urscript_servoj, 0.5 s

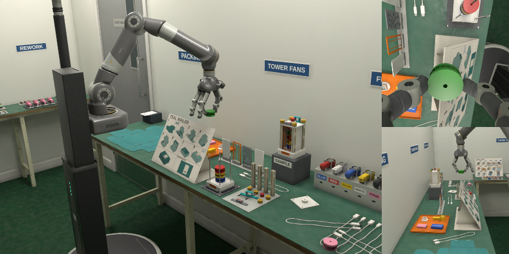R joints 7 28 -34 97 -2 71 106, 516 -306 362, 0 0 -100, -99 -12 0, 43, tips 0 -35 176, 30 94 176, 0 32 178, -30 96 176. Torso joints 865. Base. Camera -557 -1863 881, 50 81 -31, 84 -53 -4
servoj([0.1269, 0.4805, -0.6008, 1.6979, -0.0421, 1.2468, 1.8498])
rq_move(183)
set_thumb([0.000, -0.035, 0.176])
set_index([0.030, 0.094, 0.176])
set_middle([0.000, 0.032, 0.178])
set_ring([-0.030, 0.096, 0.176])
set_torso([0.865])
set_base([0.000, 0.000, 0.0000])

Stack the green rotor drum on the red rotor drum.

servoj([0.3620, 0.5936, -0.6043, 1.5509, -0.0085, 1.3089, 1.6084])
rq_move(208)
set_thumb([0.000, -0.024, 0.174])
set_index([0.030, 0.095, 0.176])
set_middle([0.000, 0.015, 0.174])
set_ring([-0.030, 0.095, 0.176])
set_base([0.000, 0.000, 0.0004])
